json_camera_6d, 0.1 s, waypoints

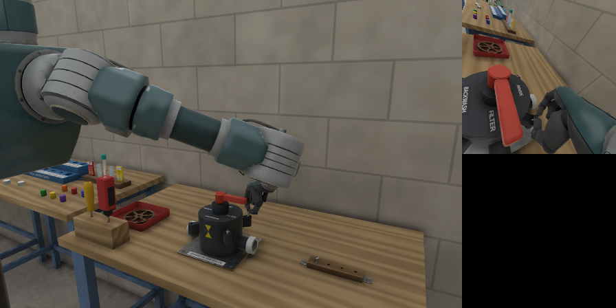R 61 190 1028, -20 95 23, -25 -28 93, 0, tips 18 34 107, 20 54 108, 7 44 67, -10 41 59, -22 41 54. Base. Camera 538, -1 -97 -24
{"arm": {"position": [0.061, 0.190, 1.028], "rotation": [-0.945, -0.130, -0.299, -0.255, -0.280, 0.926], "gripper": 0.000, "thumb": [0.018, 0.034, 0.107], "index": [0.020, 0.054, 0.108], "middle": [0.007, 0.044, 0.067], "ring": [-0.010, 0.041, 0.059], "little": [-0.022, 0.041, 0.054]}, "base": [0.000, 0.000, 0.000]}

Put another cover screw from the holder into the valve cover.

{"arm": {"position": [0.061, 0.193, 1.030], "rotation": [-0.945, -0.130, -0.299, -0.254, -0.279, 0.926], "gripper": 0.001, "thumb": [0.017, 0.036, 0.105], "index": [0.020, 0.050, 0.106], "middle": [0.007, 0.044, 0.067], "ring": [-0.011, 0.042, 0.059], "little": [-0.021, 0.040, 0.054]}, "base": [0.001, 0.000, 0.001]}
